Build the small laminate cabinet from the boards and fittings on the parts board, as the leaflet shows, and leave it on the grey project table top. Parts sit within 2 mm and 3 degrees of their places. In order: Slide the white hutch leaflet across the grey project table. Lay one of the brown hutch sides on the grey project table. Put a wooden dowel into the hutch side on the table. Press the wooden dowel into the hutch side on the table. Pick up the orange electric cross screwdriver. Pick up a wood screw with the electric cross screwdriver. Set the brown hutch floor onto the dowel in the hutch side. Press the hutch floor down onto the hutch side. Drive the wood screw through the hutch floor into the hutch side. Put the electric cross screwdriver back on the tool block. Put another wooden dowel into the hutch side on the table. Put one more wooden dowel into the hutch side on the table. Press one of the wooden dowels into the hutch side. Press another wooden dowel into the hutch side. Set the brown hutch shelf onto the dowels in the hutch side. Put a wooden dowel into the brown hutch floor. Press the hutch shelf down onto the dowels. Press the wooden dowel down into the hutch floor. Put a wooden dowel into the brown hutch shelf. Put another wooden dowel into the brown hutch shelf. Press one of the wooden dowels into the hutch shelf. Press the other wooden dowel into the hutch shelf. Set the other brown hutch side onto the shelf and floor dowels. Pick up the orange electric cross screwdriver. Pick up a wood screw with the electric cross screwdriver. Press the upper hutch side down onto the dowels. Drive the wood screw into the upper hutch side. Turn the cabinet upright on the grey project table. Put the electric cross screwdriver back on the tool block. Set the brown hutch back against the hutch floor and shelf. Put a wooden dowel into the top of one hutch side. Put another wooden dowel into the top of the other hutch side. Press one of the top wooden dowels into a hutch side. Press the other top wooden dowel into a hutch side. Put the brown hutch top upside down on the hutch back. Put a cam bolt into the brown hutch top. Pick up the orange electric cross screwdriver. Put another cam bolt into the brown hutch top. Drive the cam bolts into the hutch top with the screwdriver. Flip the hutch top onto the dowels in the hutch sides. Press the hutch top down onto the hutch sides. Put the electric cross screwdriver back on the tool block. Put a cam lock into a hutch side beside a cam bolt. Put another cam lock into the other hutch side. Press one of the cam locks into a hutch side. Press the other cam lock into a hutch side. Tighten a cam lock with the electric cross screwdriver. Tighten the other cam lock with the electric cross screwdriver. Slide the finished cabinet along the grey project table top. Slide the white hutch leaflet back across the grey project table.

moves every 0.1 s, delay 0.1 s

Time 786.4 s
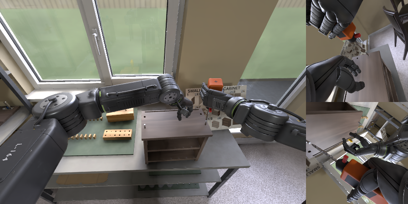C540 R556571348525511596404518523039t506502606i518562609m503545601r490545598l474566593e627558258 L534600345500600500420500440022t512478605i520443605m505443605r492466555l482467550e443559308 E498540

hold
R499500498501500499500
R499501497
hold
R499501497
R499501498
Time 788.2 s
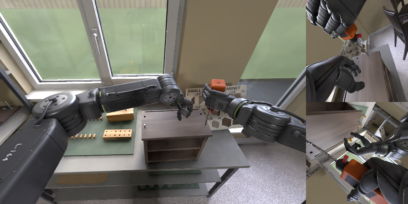C540 R558572349525513596404514523038t506503606i517562609m503545601r490545598l474566593e627558255 L534600345500600500420500440022t512478605i520443605m505443605r492466555l482467550e443559308 E498540

R512498503498500507500
R510498503498500506500
R508499502499500505500
R504499501
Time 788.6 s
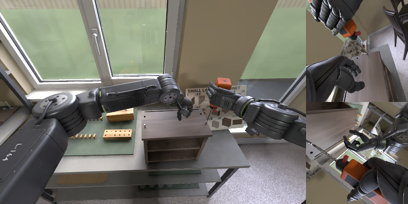C540 R562572350523518596403506522038t506503606i517562609m503545601r490545598l474566593e628557252 L534600345500600500420500440022t512478605i520443605m505443605r492466555l482467550e443559308 E498540

hold
hold
hold
hold
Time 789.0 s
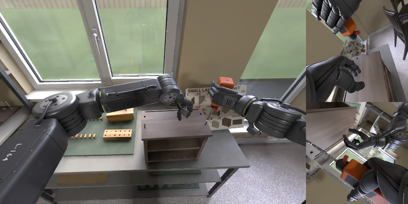C540 R564572351522519596402503522038t506503606i517562609m503545601r490545598l474566593e628557251 L534600345500600500420500440022t512478605i520443605m505443605r492466555l482467550e443559308 E498540

R500500499
hold
R501501499
hold
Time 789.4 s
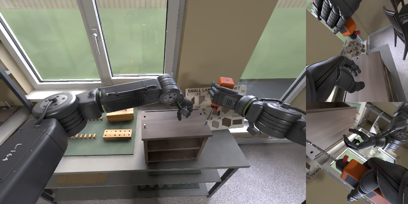C540 R564572351522519596402503522038t506503606i517562609m503545601r490545598l474566593e629557251 L534600345500600500420500440022t512478605i520443605m505443605r492466555l482467550e443559308 E498540

R500501500
hold
hold
hold
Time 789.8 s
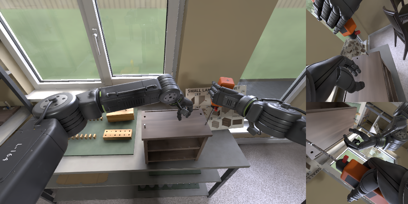C540 R564572351522519596402503522038t506503606i517562609m503545601r490545598l474566593e629557251 L534600346500600500420500440022t512478605i520443605m505443605r492466555l482467550e443559308 E498540

hold
hold
hold
hold
